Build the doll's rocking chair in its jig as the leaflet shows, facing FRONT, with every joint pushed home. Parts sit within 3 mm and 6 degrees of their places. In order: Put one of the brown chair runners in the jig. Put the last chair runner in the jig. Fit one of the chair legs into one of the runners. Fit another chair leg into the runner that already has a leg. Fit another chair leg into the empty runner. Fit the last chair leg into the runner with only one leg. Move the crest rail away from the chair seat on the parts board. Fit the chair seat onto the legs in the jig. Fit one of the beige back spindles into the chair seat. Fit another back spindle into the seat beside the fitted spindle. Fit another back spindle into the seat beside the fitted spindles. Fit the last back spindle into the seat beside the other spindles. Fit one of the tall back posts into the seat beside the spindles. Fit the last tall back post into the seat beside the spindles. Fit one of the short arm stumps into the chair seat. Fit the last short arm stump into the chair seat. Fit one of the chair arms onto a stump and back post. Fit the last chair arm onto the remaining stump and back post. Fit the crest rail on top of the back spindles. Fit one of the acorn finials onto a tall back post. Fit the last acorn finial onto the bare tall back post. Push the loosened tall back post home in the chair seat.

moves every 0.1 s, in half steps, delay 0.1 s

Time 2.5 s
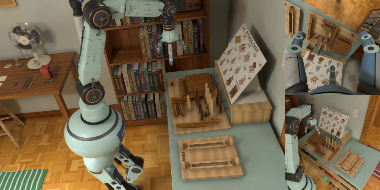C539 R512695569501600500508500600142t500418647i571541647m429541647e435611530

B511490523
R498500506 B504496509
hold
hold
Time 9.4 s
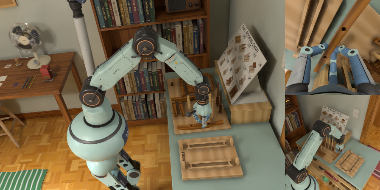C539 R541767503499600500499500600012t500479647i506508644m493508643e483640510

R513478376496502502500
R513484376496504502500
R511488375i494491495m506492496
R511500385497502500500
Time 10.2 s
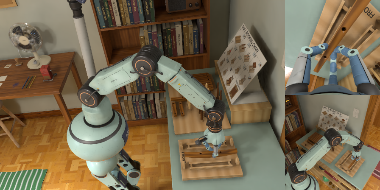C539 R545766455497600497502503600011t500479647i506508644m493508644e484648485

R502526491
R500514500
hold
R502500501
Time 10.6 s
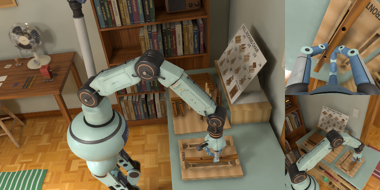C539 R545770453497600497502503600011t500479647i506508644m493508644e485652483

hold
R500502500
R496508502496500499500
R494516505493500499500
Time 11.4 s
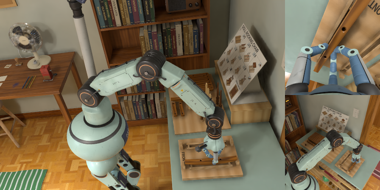C539 R545775454497600493502507600011t500479647i506508644m493508644e487653484

R500514500
R500514500
R500514500i495490495
R500512500
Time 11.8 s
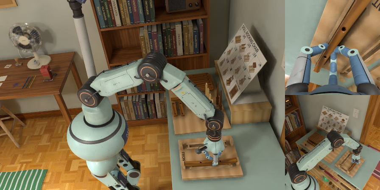C539 R545779454497600493502507600011t500479647i506508644m493508644e488655483

R500508500i493491495m506493496
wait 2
R500504500t500507497i496495497m503496498
Rt500499500i500499500m500499500
Rt500498500i502501500m498501500
Rt500496500i504502500m496502500
Rt500490500i515507501m487506501
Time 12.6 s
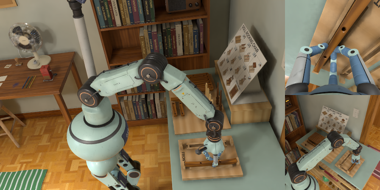C539 R545780454498600492502508600014t500477647i506509645m492509644e488656483

Rt500486499i521508501m481508502
Rt500493500i524509502m483506503
Rt500500499i521507502m484505503
Rt500503500i516505501m487504503
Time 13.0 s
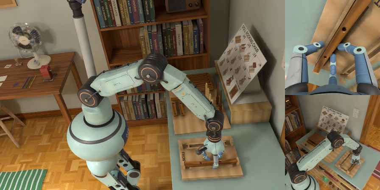C539 R545780454498600493502508600041t500466646i522515645m480514644e488656483

Rt500503500m488505503
Ri505502501m489505503
Ri494498501m489505503
Ri490496500
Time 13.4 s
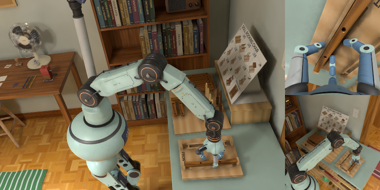C539 R545779454498600493502507600052t500469646i537519646m475514645e488656483

R502506501499500502500i490496500m489505504
hold
Ri495497500
Rm490506504
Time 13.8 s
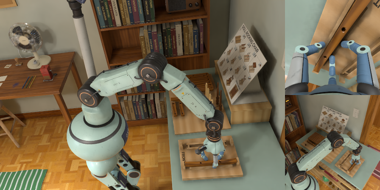C539 R545779454498600492502508600046t500470647i529517647m474514645e488656483

Ri496496499
Rm489507504
Ri497496499
R501500498
R501486498i497495499m489508504
R501476508i499498500
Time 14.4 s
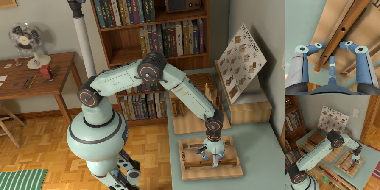C539 R545778454498600492502508600047t500470647i525514646m468517648e488655483

R499470524i501501500m503499499
R495464549i502502500m508495497
R491460577m509495497
R491458599
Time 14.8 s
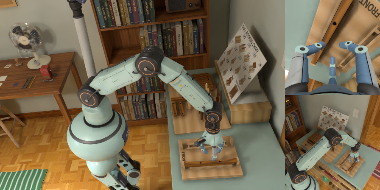C539 R544771462498600492502508600048t500470647i526514646m469518648e486650487

R490460614
R490464621503498500500m502499500
R489468625
R491474627504498501500
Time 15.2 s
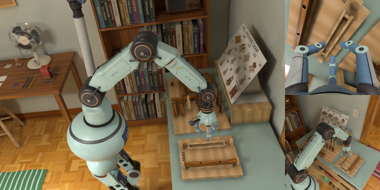C539 R542763487498600492501508600045t500470647i527515646m473516647e482640501

R493480626506498499500
R493484626506500499500
R494484629506500499500
R492488628504498501500
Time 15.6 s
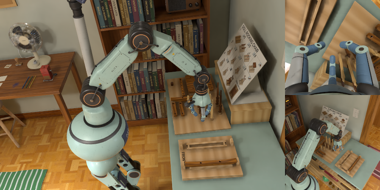C539 R541758515499600495500505600045t500470647i527515646m474515647e479635514

R492492628504498501500
R495496628506498499500
R495500628506498499500
R493508626
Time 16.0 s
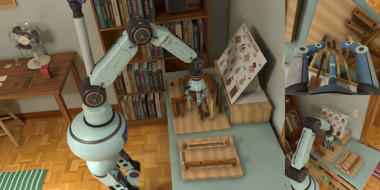C539 R540757544500600497499503600045t500470647i527515646m474515647e477635527

R492516625506500499500
R495528615
R495540598
R496548578
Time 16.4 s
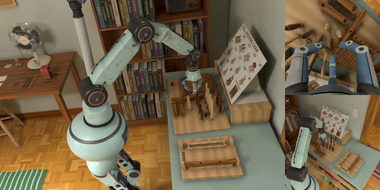C539 R538761570500600499499501600045t500470647i527515646m474515647e478640540

R498548554
R500542530
R499534512
R499524502
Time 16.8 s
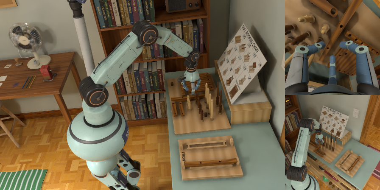C539 R538771581499600500499500600045t500470647i527515646m474515647e481649549

hold
hold
hold
R500512500
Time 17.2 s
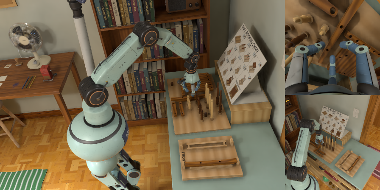C539 R538773581500600500499500600045t500470647i527515646m474515647e482650549

R502522501
R502532501
R502534501
R500530500
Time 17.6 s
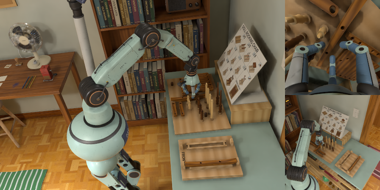C539 R538779581500600500499500600045t500470647i527515646m474515647e483653550

R500522500
R498512499
hold
R500500500
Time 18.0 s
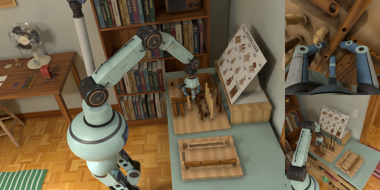C539 R538783581500600500499500600045t500470647i527515646m474515647e485657551

hold
Rt500505500i496498500m504497500
hold
Rt500505500m505497500
Rt500505500i496498500m505498500
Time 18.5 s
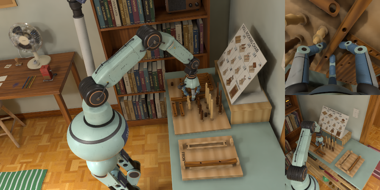C539 R538783581500600500499500600037t500474647i524513646m477513647e485657551

Rt500505500i496498500m505498500
Rt500505500i496498500m505497500
Rt500505500i496498500m505497500
Rt500501500i496498500m505497500
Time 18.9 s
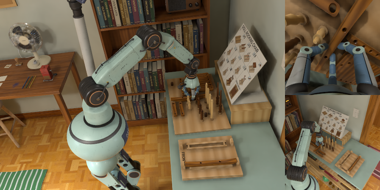C539 R538783581500600500499500600027t500479647i520512646m482511647e485657551

Ri496497500m505496500
Rt500499499i501500500m505496499
Rt500505498i497498498m504497497
R500500500t500510496i493495496m507495495
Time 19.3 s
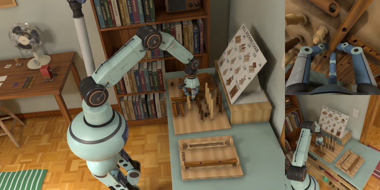C539 R538783581500600500499500600023t500478647i517511647m486509647e485657551

Rt500515494i488492493m510493493
Rm509491494
R500496500i494492496m507490495
R500482500t500512495i498493498m503490497
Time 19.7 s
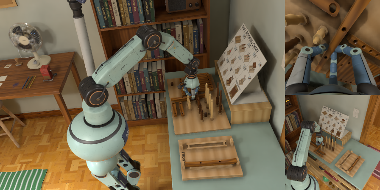C539 R538783581500600500499500600014t500480646i510509643m492509644e485657551

R500462500i500492499m501490497
R500430500
R498402499
R498386493i500492499m500490498
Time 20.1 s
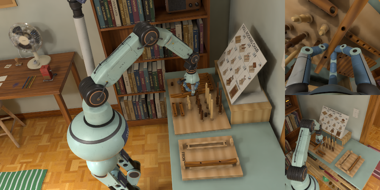C539 R538771581500600500499500600014t500480647i510508643m492509644e482651549

R498380486499500502500
R499392466
R497414442t500514494i502492499m499489498
R495438415498502503500
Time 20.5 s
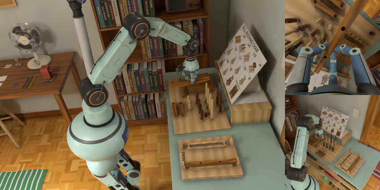C539 R537747576500600500499500600014t500479647i510508644m492508644e474637543

R496458391
R501484374498502503500
R506504368t500513494i494495496m507493495
R511520365496502502500
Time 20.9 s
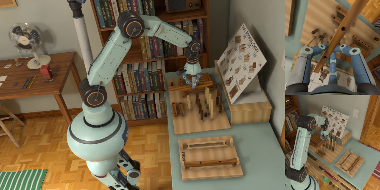C539 R537740551498600499500501600014t500479647i510508644m491508644e469628531

R515530370
R518540372497502500500i497494497
R521546372497502500500
R521550375497502500500i498493497m504491496
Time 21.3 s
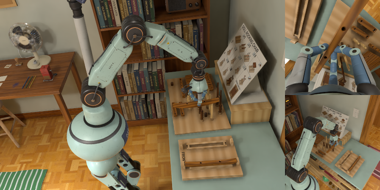C539 R540747522498600498501502600013t500480647i508509643m493509643e472629519

R523550379
R521552382
R517554389
R512554413
